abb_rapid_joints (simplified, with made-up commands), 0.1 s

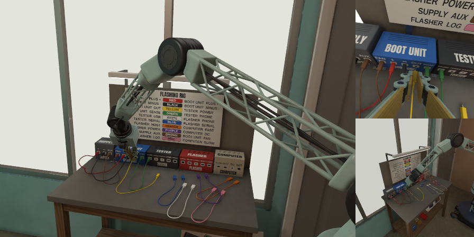R joints 33 64 69 128 -38 -83, 848 -727 71, 0 -57 -82, -100 0 0, 12. Torso joints 149. Camera 386 554 694, 16 -94 -28, -98 -18 4
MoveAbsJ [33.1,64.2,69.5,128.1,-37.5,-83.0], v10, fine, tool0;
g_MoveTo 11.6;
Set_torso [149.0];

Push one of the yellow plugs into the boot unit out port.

MoveAbsJ [33.3,64.3,69.1,128.4,-37.6,-83.5], v20, fine, tool0;
g_MoveTo 0.0;
